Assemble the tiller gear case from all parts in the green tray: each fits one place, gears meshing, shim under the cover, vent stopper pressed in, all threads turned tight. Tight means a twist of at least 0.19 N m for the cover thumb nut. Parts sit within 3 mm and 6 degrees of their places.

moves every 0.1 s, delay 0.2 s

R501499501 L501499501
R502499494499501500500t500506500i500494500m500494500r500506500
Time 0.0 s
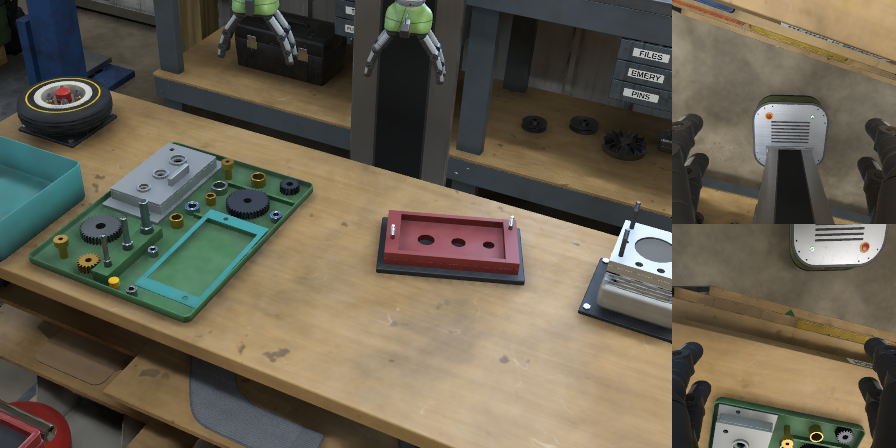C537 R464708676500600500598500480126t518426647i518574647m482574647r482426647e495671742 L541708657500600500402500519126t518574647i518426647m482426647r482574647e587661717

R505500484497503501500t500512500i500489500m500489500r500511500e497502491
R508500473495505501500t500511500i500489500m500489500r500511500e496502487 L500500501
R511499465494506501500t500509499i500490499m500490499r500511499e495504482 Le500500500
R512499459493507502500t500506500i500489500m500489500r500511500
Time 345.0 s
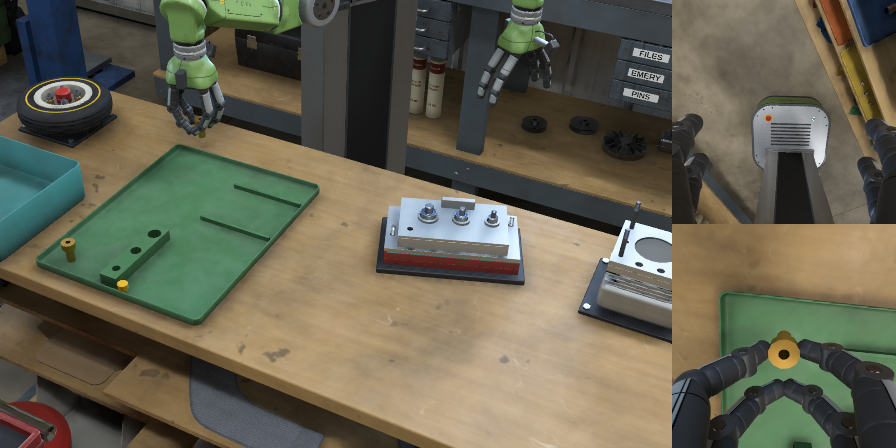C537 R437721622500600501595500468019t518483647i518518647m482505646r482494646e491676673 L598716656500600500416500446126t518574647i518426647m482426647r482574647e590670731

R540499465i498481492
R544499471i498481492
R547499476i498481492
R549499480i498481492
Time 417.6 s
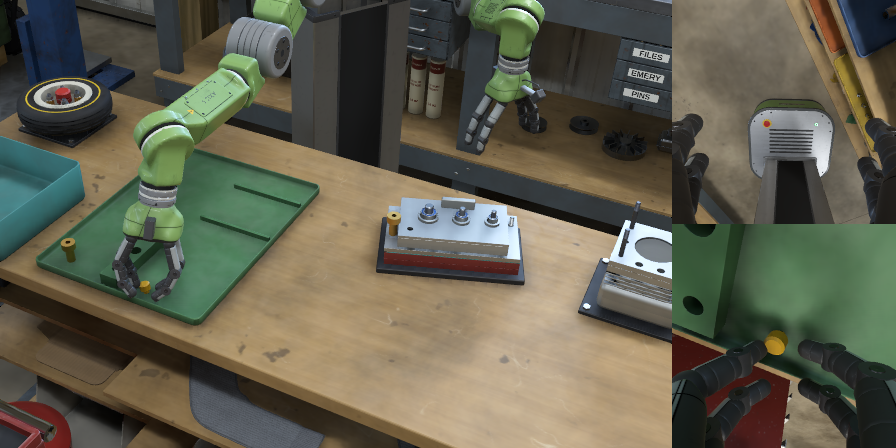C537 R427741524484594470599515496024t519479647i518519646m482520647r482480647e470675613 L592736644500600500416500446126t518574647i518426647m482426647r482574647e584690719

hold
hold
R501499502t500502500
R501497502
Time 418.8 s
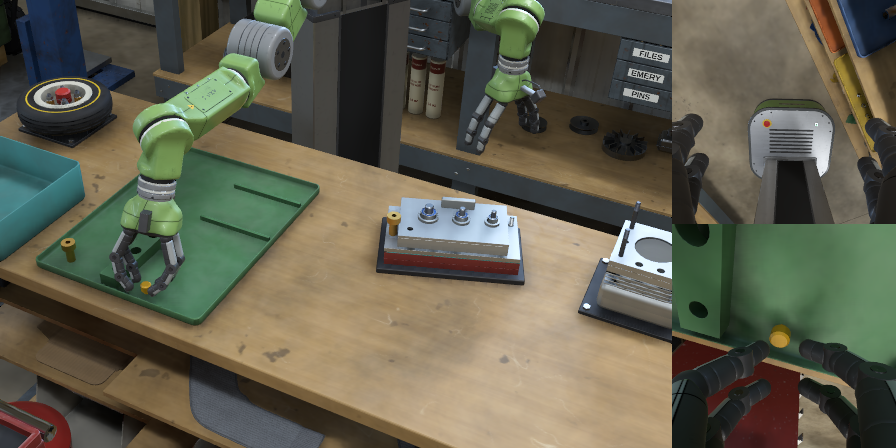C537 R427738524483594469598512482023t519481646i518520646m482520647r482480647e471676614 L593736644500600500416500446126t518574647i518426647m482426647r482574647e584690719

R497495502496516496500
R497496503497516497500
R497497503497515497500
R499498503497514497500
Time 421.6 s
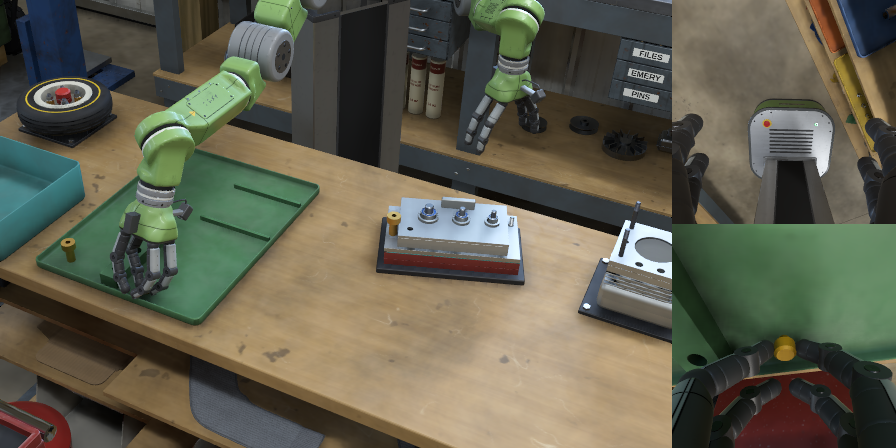C537 R424742526479593469582500442017t519485647i518517647m482511647r482490647e471677614 L592736644500600500416500446126t518574647i518426647m482426647r482574647e584690719

Rt500502499i500498499m500498499r500503498
Rt500506498i500492498m500493497r500507496
Rt500505500i500496500m500496499r500502499
Rt500501500i500499500m500497499r500503499
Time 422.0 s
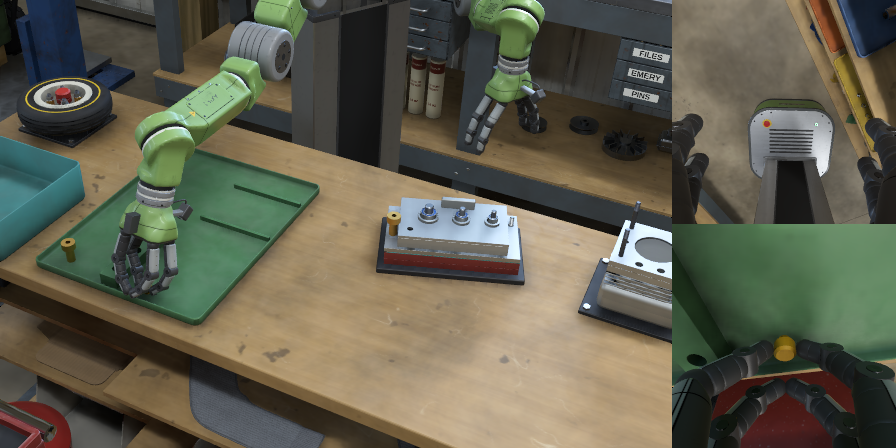C537 R424742525479593469582500442016t519485646i518517646m482508647r482494647e471677614 L592736644500600500416500446126t518574647i518426647m482426647r482574647e584690719

Rt500504498i500493498m500492497r500508497
Rt500507496i500488495m500488494r500513494
hold
Rt500508497m500487494r500513494
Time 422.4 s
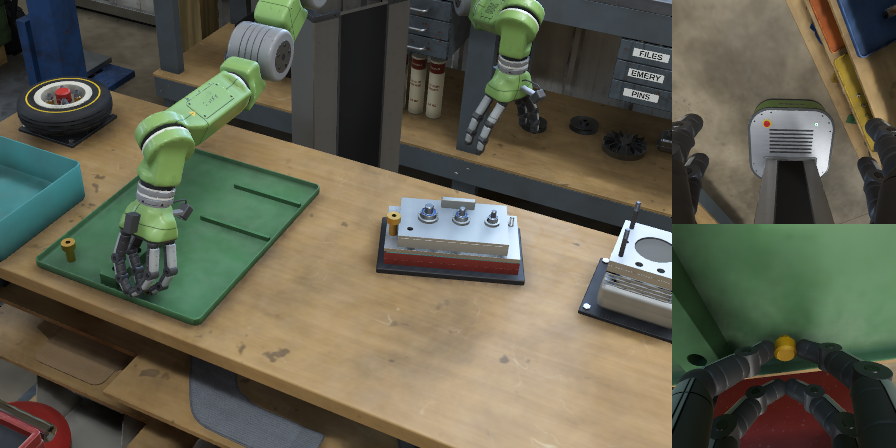C537 R424742526479593469582500442014t519486646i518516647m482507647r482495647e471677614 L593736644500600500416500446126t518574647i518426647m482426647r482574647e584690719

hold
hold
R500496501
R500494501
R500491501
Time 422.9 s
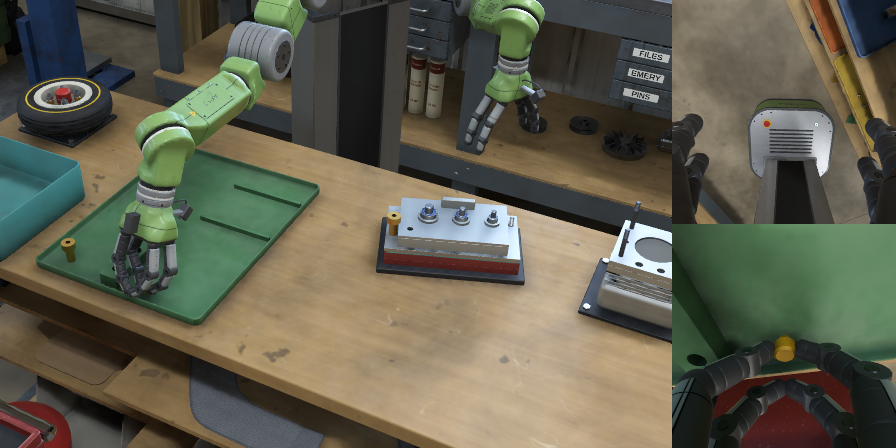C537 R424742525479593469582500442013t519487646i518516646m482506646r482495646e471677614 L592736644500600500416500446126t518574647i518426647m482426647r482574647e584690719

R501490502
R501487502
R501486502
R501482502
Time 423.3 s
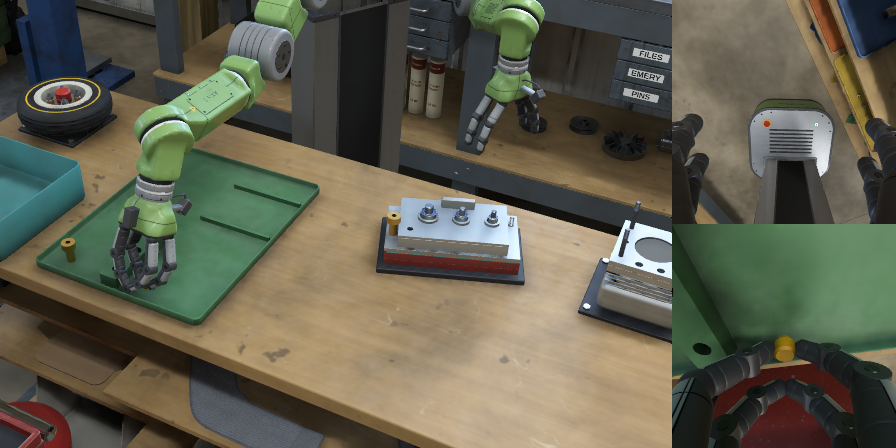C537 R424739525478593469582500442013t519487646i518516646m482506646r482495646e471677615 L592736644500600500416500446126t518574647i518426647m482426647r482574647e584690719

R502477502500501500500
R507474503
R514470504500502500500
R526469508500504500500
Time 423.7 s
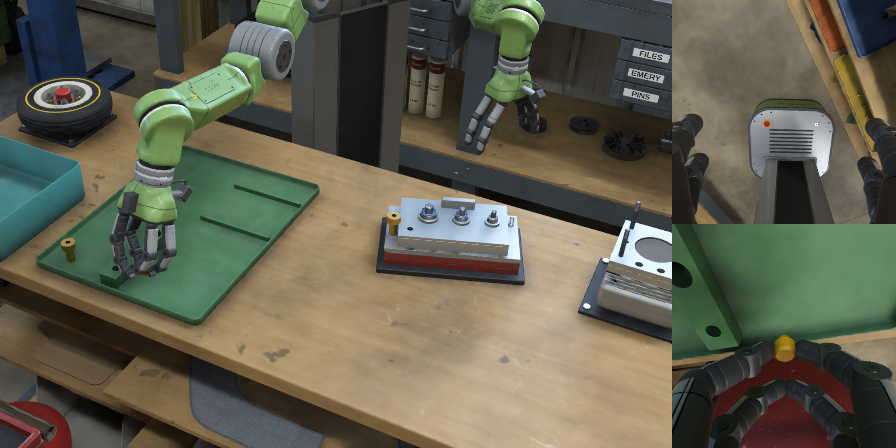C537 R425731526478593469581500442013t519487646i518516646m482506646r482495646e471677615 L592736644500600500416500446126t518574647i518426647m482426647r482574647e584690719

R537470511500506500500
R546477513501508500500
R552486514501509499500
R555494515501510499500
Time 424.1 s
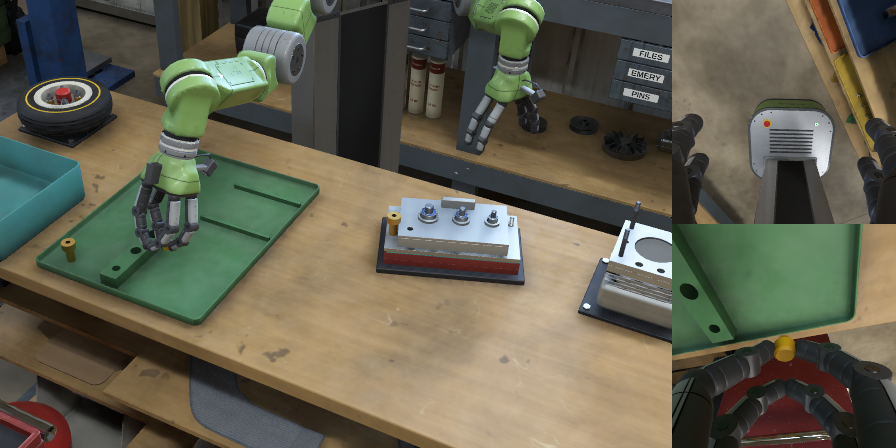C537 R436719528476592470577499437013t519487646i518516646m482506646r482495646e477680617 L592736644500600500416500446126t518574647i518426647m482426647r482574647e584690719

R556498516501510500500
R556500516501509500500
R556500516501509500500
R556500516501509499500
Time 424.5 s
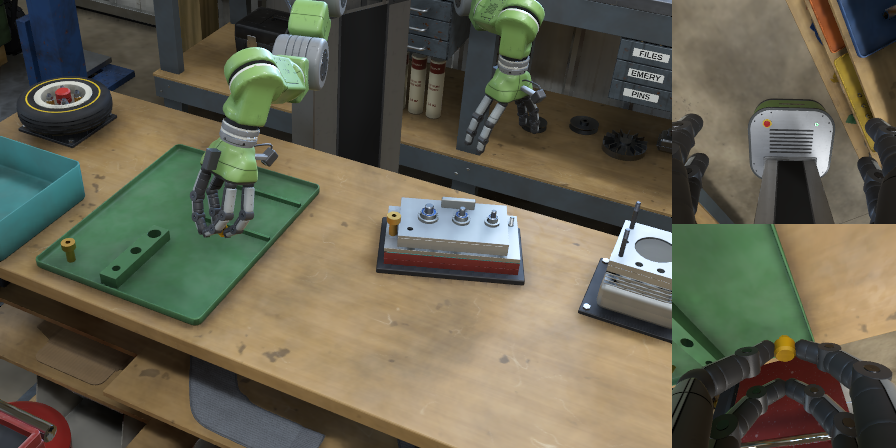C537 R459717534472593474568500427013t519487646i518516646m482506646r482495646e488685620 L593736644500600500416500446126t518574647i518426647m482426647r482574647e584690719

R556499516500509499500
R556500516500510500500
R556500516501510500500
R556500516501509500500
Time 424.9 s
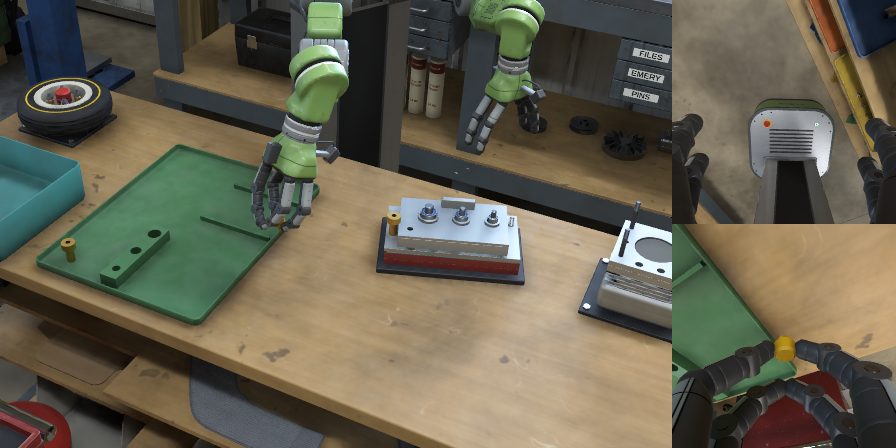C537 R482716539470593477558499419013t519487646i518516646m482506646r482495646e499689624 L593736644500600500416500446126t518574647i518426647m482426647r482574647e584690719

R555499516500509500500
R555499517500509499500
R555499517501509499500
R555499516501508500500
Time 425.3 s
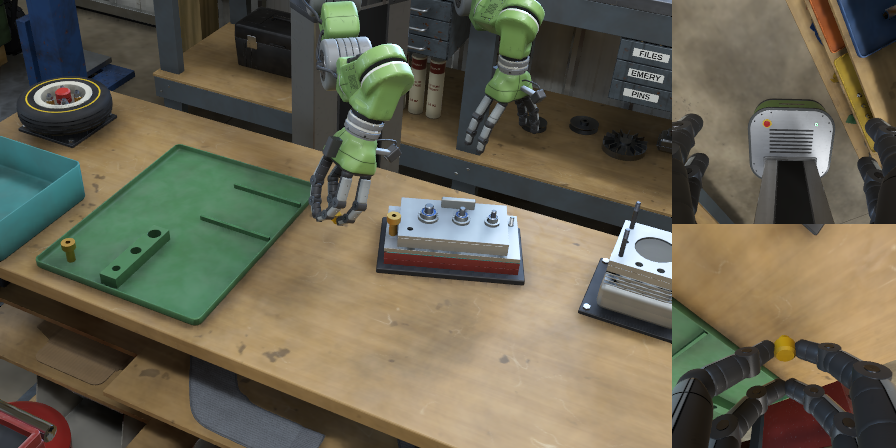C537 R502717544467592481548499412013t519487646i518516646m482506646r482495646e509688626 L593736644500600500416500446126t518574647i518426647m482426647r482574647e584690719

R553500516500508500500
R545504514500507500500
R534508511500506499500
R518512507
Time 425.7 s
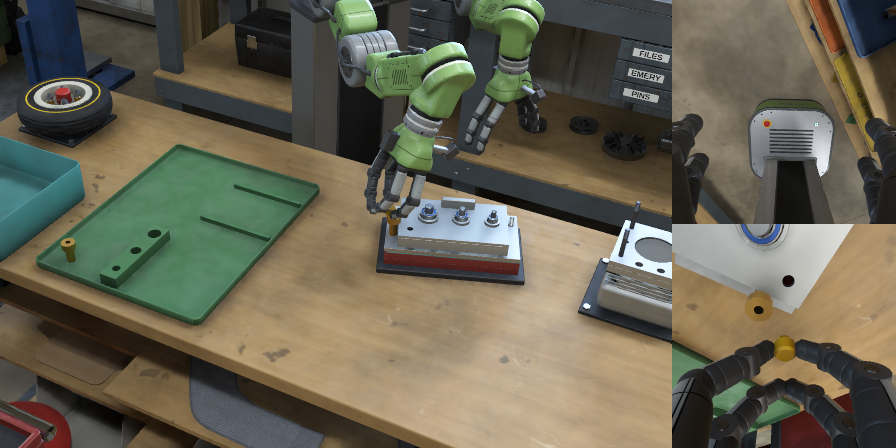C537 R527717550465592486536500407013t519487646i518516646m482506646r482495646e520686626 L593736644500600500416500446126t518574647i518426647m482426647r482574647e584690719

R507512503
R500507501
R499502501
hold
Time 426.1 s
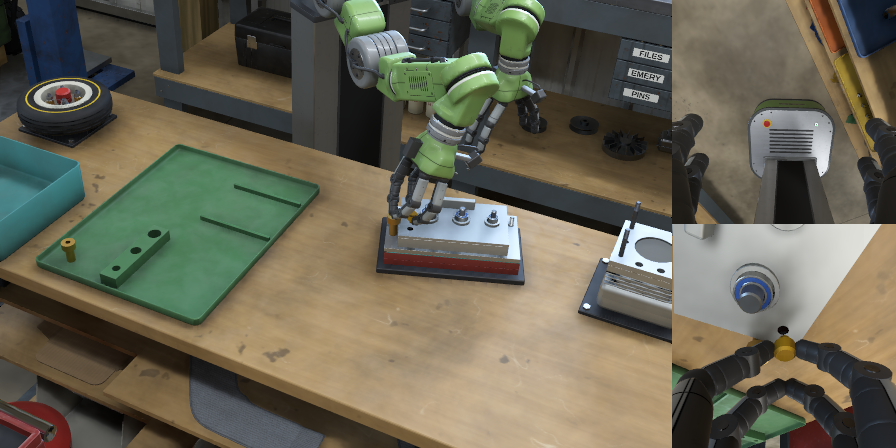C537 R535722552465593488532500405013t519487646i518516646m482506646r482495646e524686626 L593736644500600500416500446126t518574647i518426647m482426647r482574647e584690719

hold
R500502502499500501500
R499506502498500502500
R499507502
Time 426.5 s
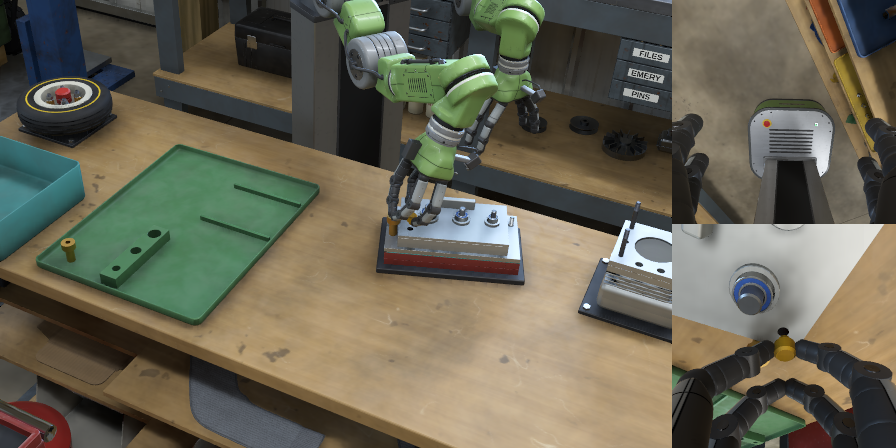C537 R534722552465593487532499405013t519487646i518516646m482506646r482495646e524687626 L593736644500600500416500446126t518574647i518426647m482426647r482574647e584690719

R499505501
R500503501
R500503501
hold
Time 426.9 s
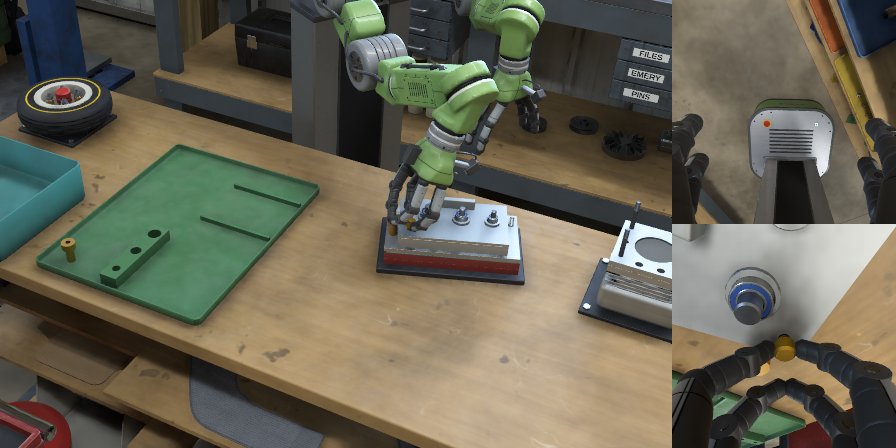C537 R534725552463592486532499405013t519487646i518516646m482506646r482495646e524688627 L593736644500600500416500446126t518574647i518426647m482426647r482574647e584690719

hold
Rt500505498i500492497m500491496r500509496
Rt500502499i500497499m500497499r500503499
Rt500499500i500501500m500501500r500499500
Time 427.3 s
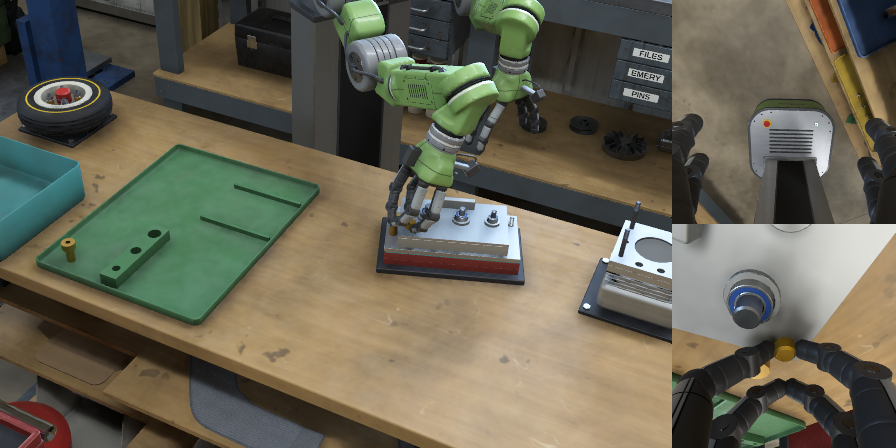C537 R534726552463592486532499405013t518487646i518516646m482506646r482495646e524689628 L593736644500600500416500446126t518574647i518426647m482426647r482574647e584690719

Rt500498500i500501500m500501500r500499500
Rt500498500i500502500m500502500r500498500
Rt500497500i500502500m500502500r500498500
Rt500494501i500505500m500506500r500493500
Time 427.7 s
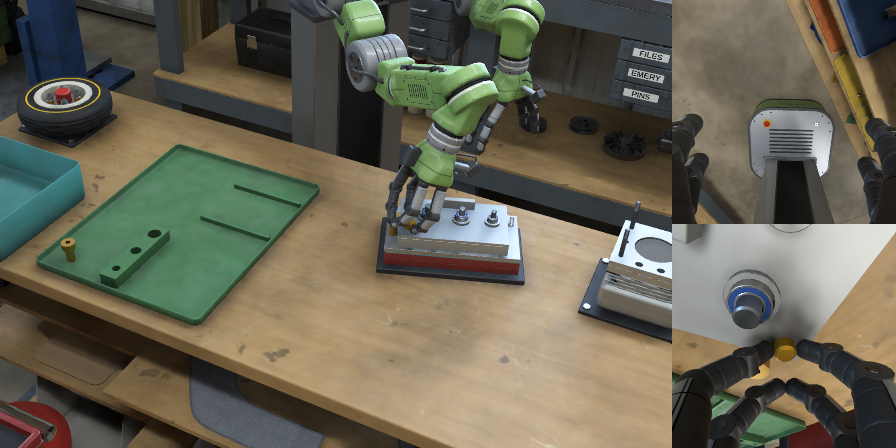C537 R534726552463592486532499405016t518485646i518518646m482508647r482493647e524689628 L593736644500600500416500446126t518574647i518426647m482426647r482574647e584690719

Rt500493501i500505500m500510500r500488500
Rt500493501
Rt500494501i500501501
Rt500495501i500499501
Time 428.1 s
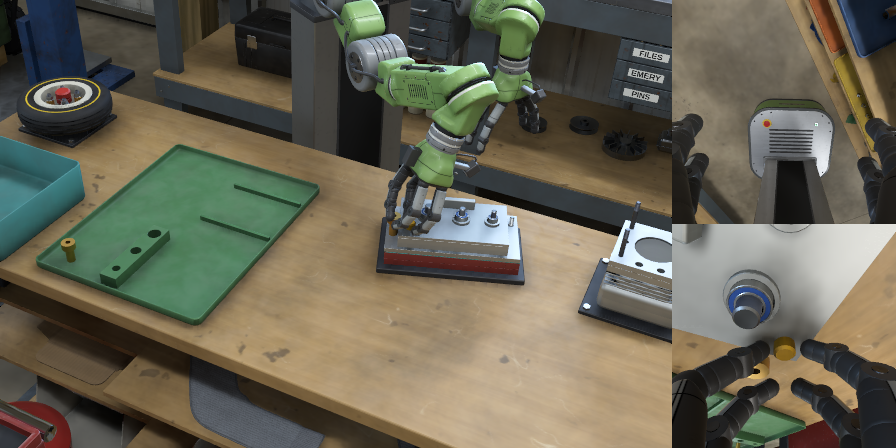C537 R534726552463592486532499405026t518481646i518522646m482515647r482485647e524689628 L593736644500600500416500446126t518574647i518426647m482426647r482574647e584690719

Ri500497500
Rt500500501
Rt500502500i500496499m500497499r500504499
Rt500506498i500492497m500491497r500509497
R499497501t500510497i500487496m500487495r500513495
R499481501t500510497i500488496m500489496r500511496
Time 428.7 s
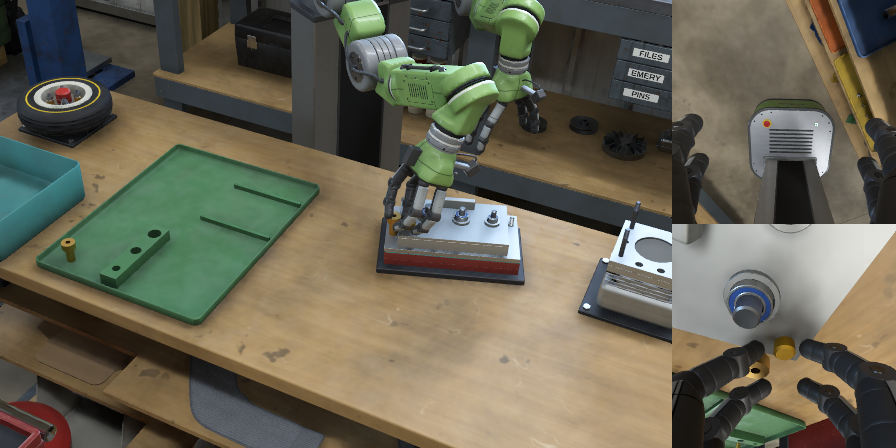C537 R534726552463592486532499405028t518477647i518520647m482519647r482481647e524688627 L593736644500600500416500446126t518574647i518426647m482426647r482574647e584690719

R500465501500499500500t500499501i500505502m500503502r500498502
R500471500502493499500t500502500i500496500m500500501r500500501
R498488499504487499500t500509496i500486494m500490496r500510496
R498498498505483498500t500517493i500475488m500478489r500521489
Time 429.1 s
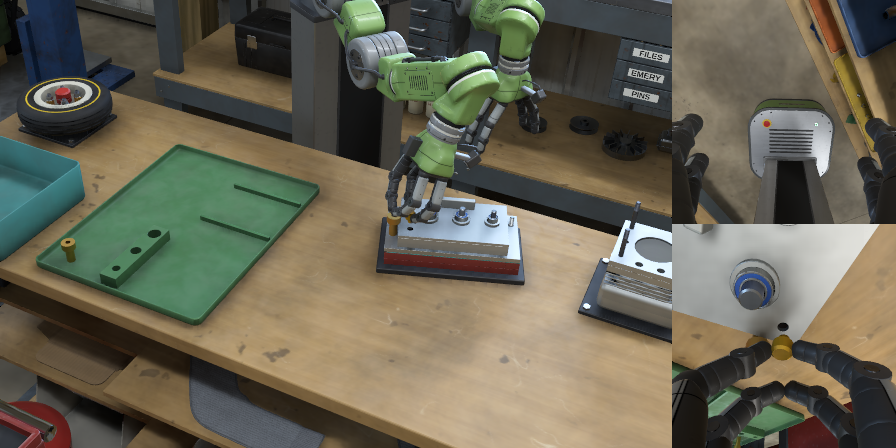C537 R534719552463592486533499405015t518483645i518514645m482508643r482492643e524686627 L593736643500600500416500446126t518574647i518426647m482426647r482574647e584690719

R499499497505482498500i500478489
R500500498505482498500i500478490m500483492
R501500499504483498500
R501499500504483498500
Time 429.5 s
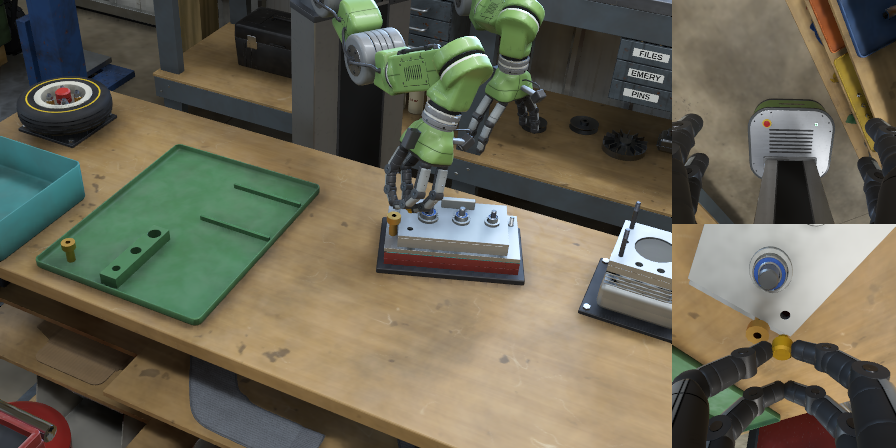C537 R534716551469594484553503415012t518485645i518513645m482505643r482495643e523685626 L593736644500600500416500446126t518574647i518426647m482426647r482574647e584690719

R501499499504482498500r500516492
R501499499505482498500
R501500499505482498500t500514494i500480490m500485492r500515492
R501500499504483498500
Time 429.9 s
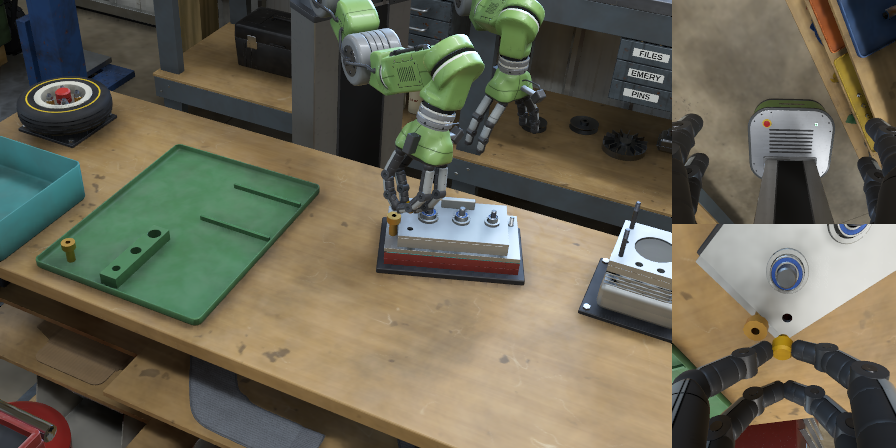C537 R535716550476596483573506431012t518485645i518513645m482505643r482494643e521685626 L593736644500600500416500446126t518574647i518426647m482426647r482574647e584690719

R501500500504483498500t500513495i500481492m500487493r500514493
R502499500505482498500
R502499500505482498500
R501499500504483498500
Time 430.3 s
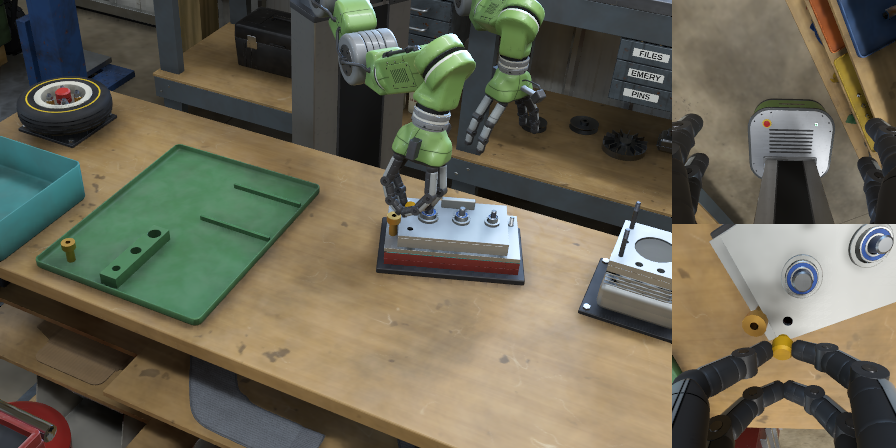C537 R535717549482597485586508450012t518485645i518513645m482505643r482494643e520684626 L593736644500600500416500446126t518574647i518426647m482426647r482574647e584690719

R501500500504483498500t500512495i500482492m500488494r500513494
R502500501505482498500i500483493m500489495r500512495
R502499500505482498500t500511496i500484493m500490495r500511495
R502499500505483498500
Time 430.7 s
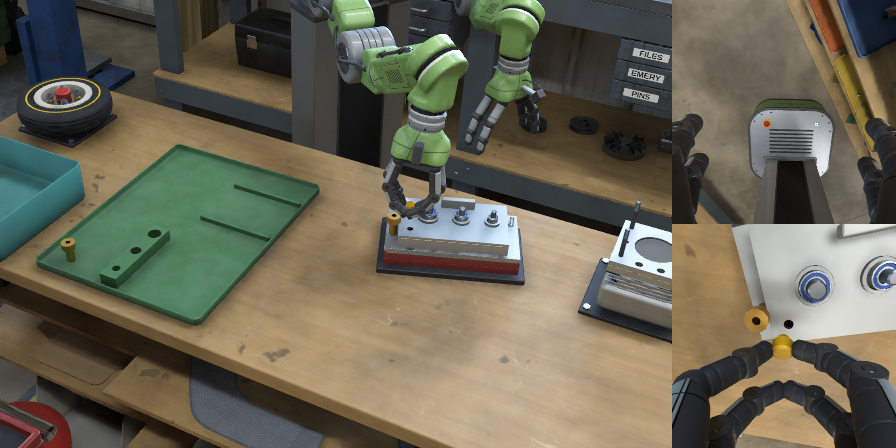C537 R536717549490599488597507477012t518485645i518513645m482505643r482494643e518683624 L593736644500600500416500446126t518574647i518426647m482426647r482574647e584690719

R502500501504483498500t500510496i500485493m500491495r500510495
R502500501504482498500i500486494m500491496
R502500501505482498500t500509496m500492496r500509496
R502499501505482498500i500487495
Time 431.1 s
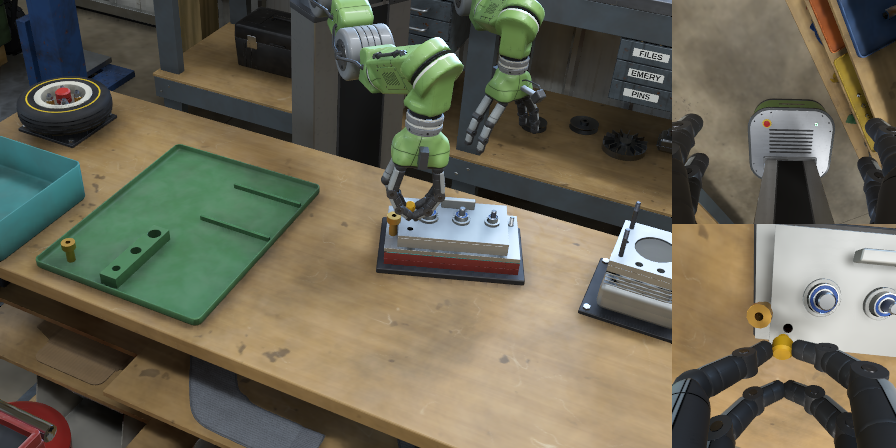C537 R537717549495600493600505503013t518485646i518513645m482505643r482494644e518680622 L593736644500600500416500446126t518574647i518426647m482426647r482574647e584690719

R502501502504484498500m500493497r500508497
R501509501502490498500
R501517501
R500514502
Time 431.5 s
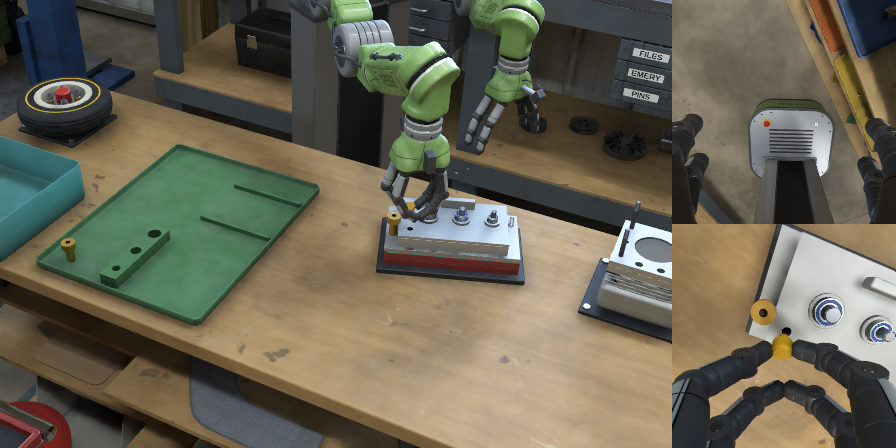C537 R538718549499600499597502526013t518485646i518513645m482505644r482494644e517678620 L593736644500600500416500446126t518574647i518426647m482426647r482574647e584690719

R500505502500500500500
hold
Rt500511496i500484494m500490495r500511495
Rt500515494i500478490m500484491r500516491
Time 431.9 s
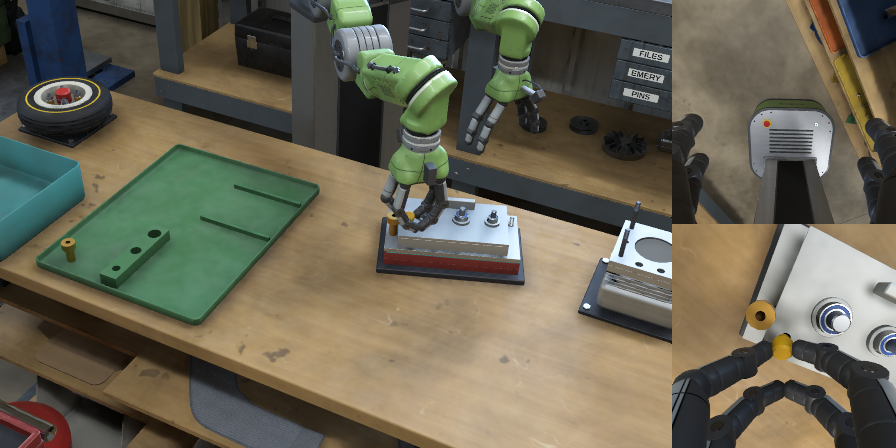C537 R539723549500600500595500531013t518485645i518513646m482506644r482494644e517680620 L593736644500600500416500446126t518574647i518426647m482426647r482574647e584690719

Rt500516493i500477489m500483490r500517490
R500501501t500517493i500476488m500482490r500518490
R500503501
R500505501
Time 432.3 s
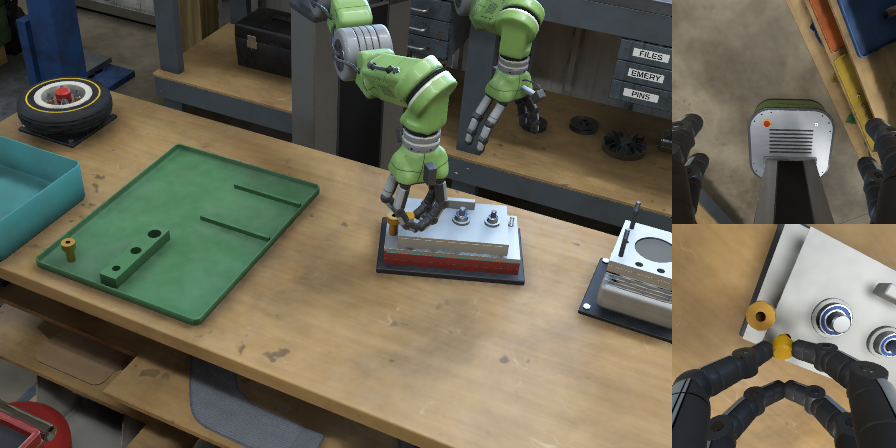C537 R539723549500600500595500531012t518485646i518513646m482505643r482495644e517680620 L593736644500600500416500446126t518574647i518426647m482426647r482574647e584690719

R500505501
R500506502
R500507502
R500509501
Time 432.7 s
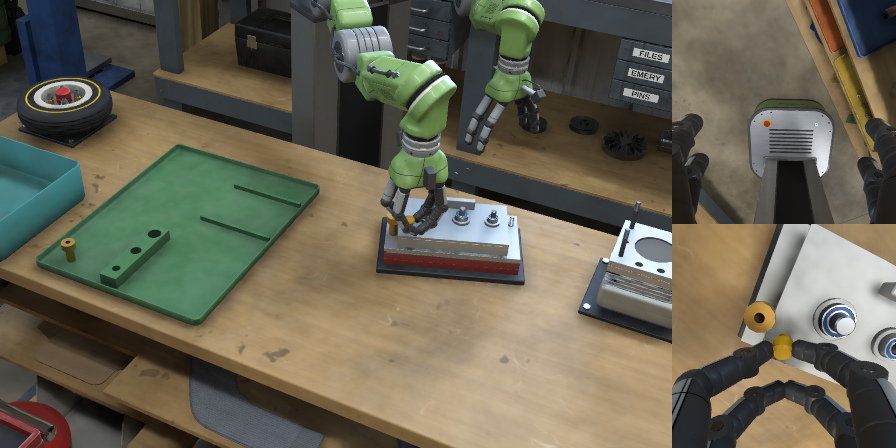C537 R539725549500600500595500531012t518485646i518513646m482505643r482495643e517681621 L593736644500600500416500446126t518574647i518426647m482426647r482574647e584690719

R500513502
R499516503
R498517502
R498514502
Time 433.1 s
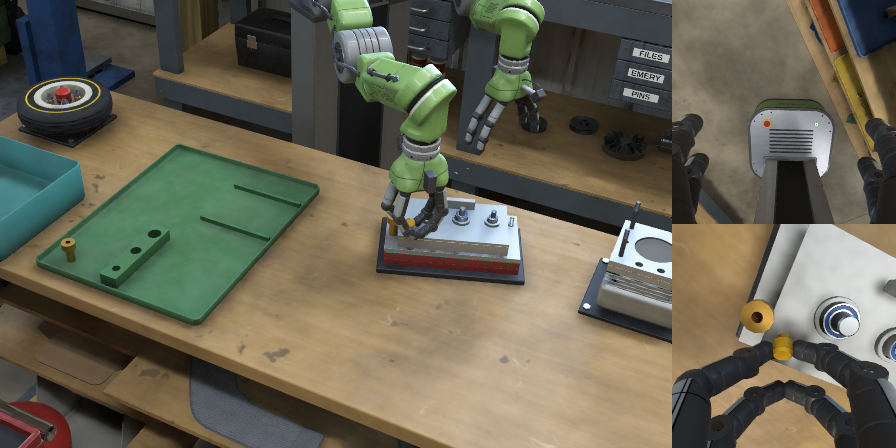C537 R539727549500600500595500531012t518486645i518513645m482505643r482495643e517682620 L593736644500600500416500446126t518574647i518426647m482426647r482574647e584690719

R498513503
R498508503
R498502503
R498495503
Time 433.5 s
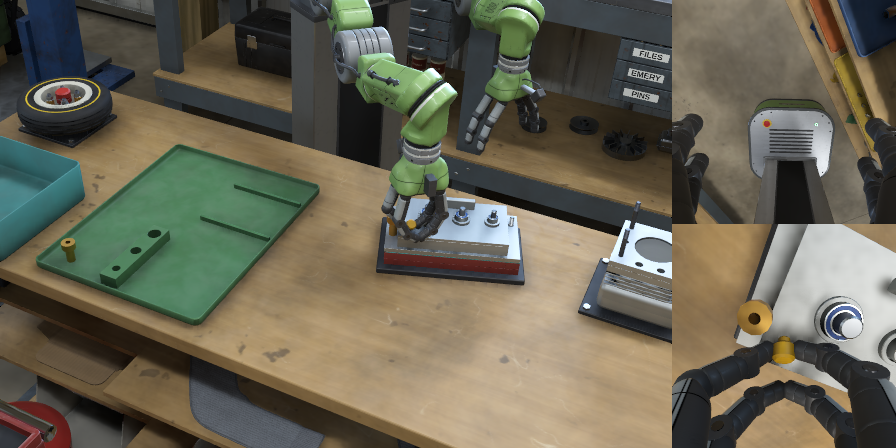C537 R539728548500600500595500531011t519487645i518513645m482505643r482495643e517682620 L593736644500600500416500446126t518574647i518426647m482426647r482574647e584690718

R498488503
R498485503
R499488503t500513494i500481492m500486493r500514493
R500493502t500504498i500493498m500495498r500505498
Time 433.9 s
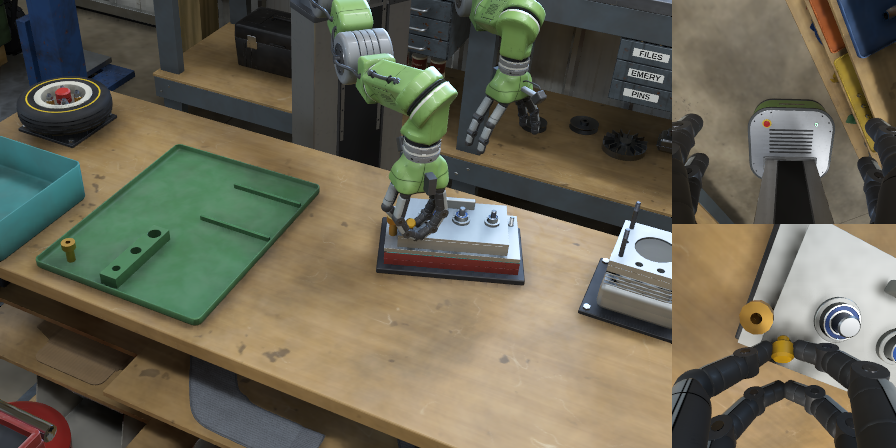C537 R539726548500600500595500531012t518486646i518513645m482505643r482495643e517681621 L593736643500600500416500446126t518574647i518426647m482426647r482574647e584690719

Rt500499500i500501500m500501500r500499500
Rt500499500i500501500m500501500r500499500
Rt500499500i500502500m500502500r500498500
Rt500498500i500502500m500502500r500498500
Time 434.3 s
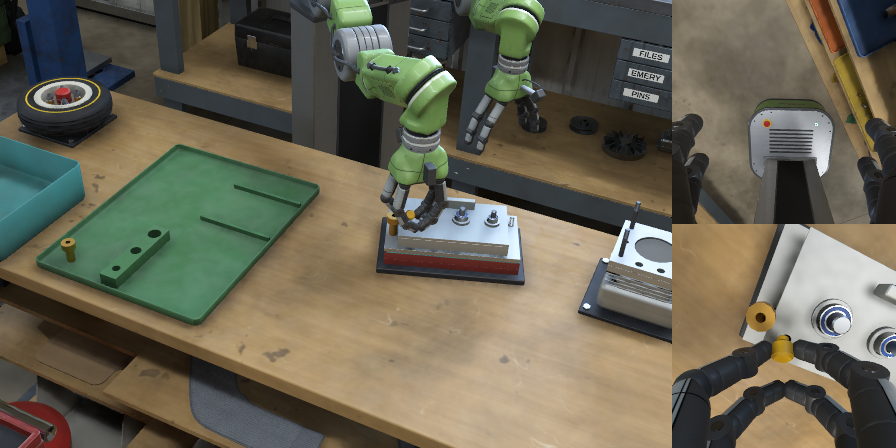C537 R539723549500600500595500531014t518484646i518514646m482506644r482494644e517680620 L593736644500600500416500446126t518574647i518426647m482426647r482574647e584690719

Rt500498500
Rm500502500r500498500
Ri500501500m500507501r500493501
Ri500501500m500508502r500492502
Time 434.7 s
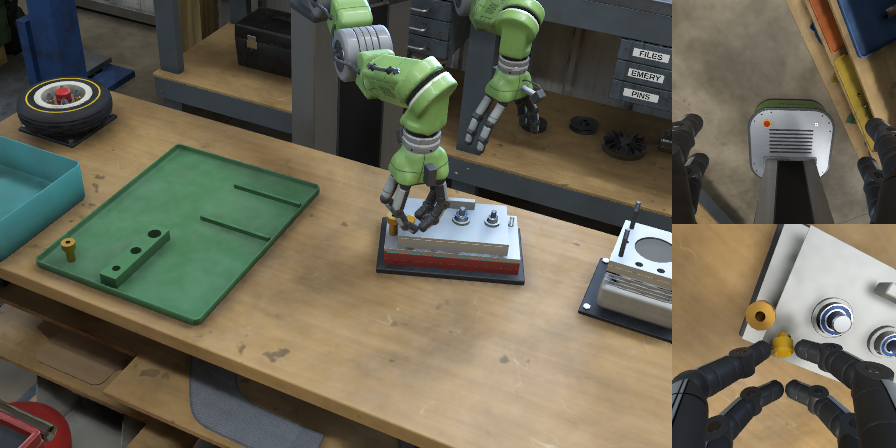C537 R539723549500600500595500531019t518482646i518517646m482509644r482491644e517680620 L593736644500600500416500446126t518574647i518426647m482426647r482574647e584690719

R500500501i500501500m500508502r500492502
R500505501t500499501i500501501
R500509501m500503501r500497501
R500510502
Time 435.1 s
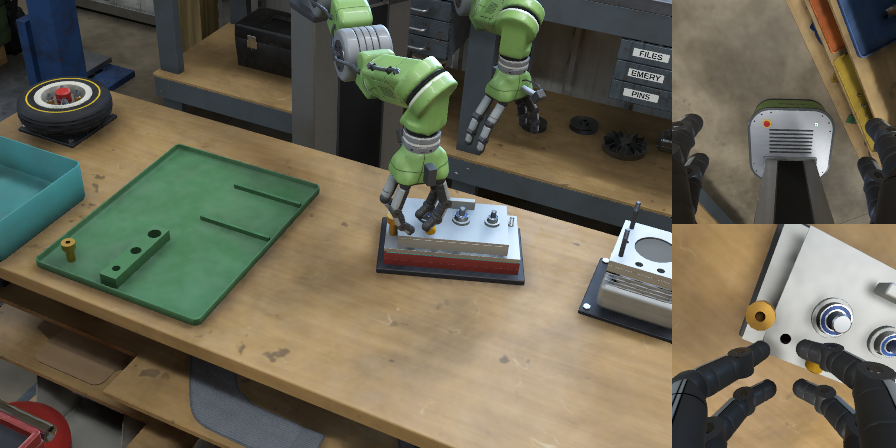C537 R539723549500600500595500531020t518482646i518518646m482516646r482484646e517680620 L593736644500600500416500446126t518574647i518426647m482426647r482574647e584690719

R500508502
Rr500499500
hold
Rt500504500i500497500m500498500r500503500
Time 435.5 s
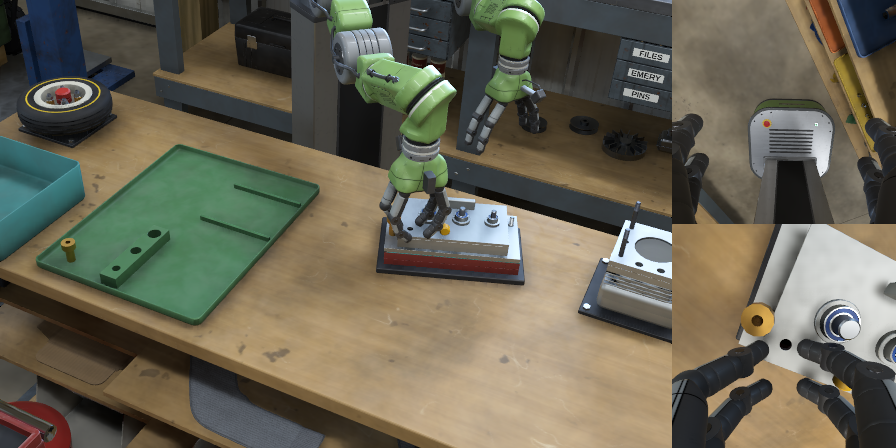C537 R539727549500600500595500531022t518481647i518519647m482518646r482482647e517682621 L593736644500600500416500446126t518574647i518426647m482426647r482574647e584690719

Rt500506500i500495500m500495500r500505500
Rt500506500i500495500
Rt500506500i500495500m500495500r500505500
Rt500506500i500495500m500495500r500505500
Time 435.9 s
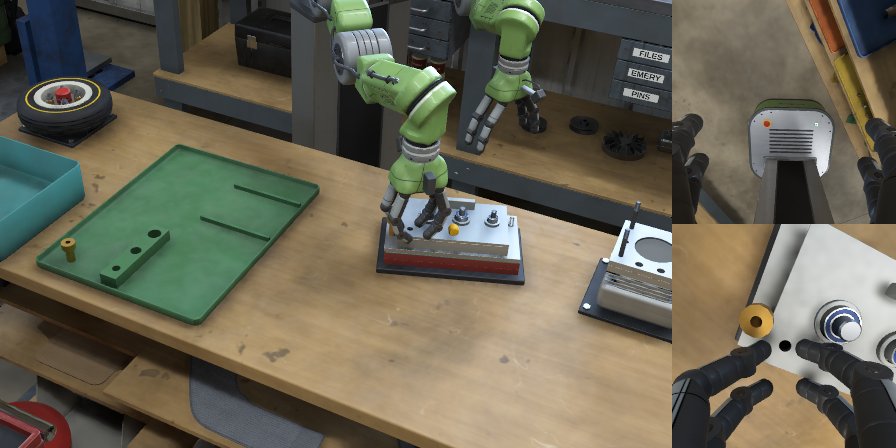C537 R539728549500600500595500531017t518484647i518517647m482517647r482483647e517682621 L593736644500600500416500446126t518574647i518426647m482426647r482574647e584690719

Rt500506500i500495500m500495500r500505500
Rt500506500i500495500m500495500r500505500
Rt500505500i500494500m500495500r500505500
Ri500495500m500495500r500505500
